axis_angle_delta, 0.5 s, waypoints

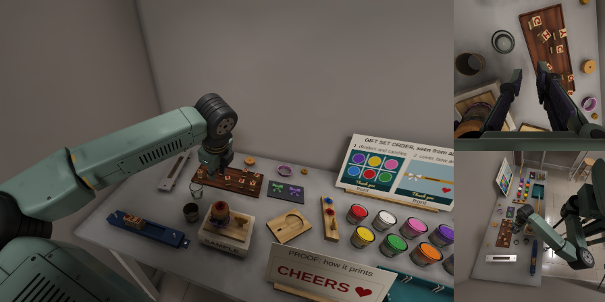R 619 198 123, 26 14 -95, 94 -28 21, 24. Base. Camera 238 28 540, 74 26 -62, 33 -94 0

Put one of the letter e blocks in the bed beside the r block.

position: 11.2 -11.2 -3.8; rotation: -0.38 0.80 -0.47 19.0
base: 0.0 0.0 0.0
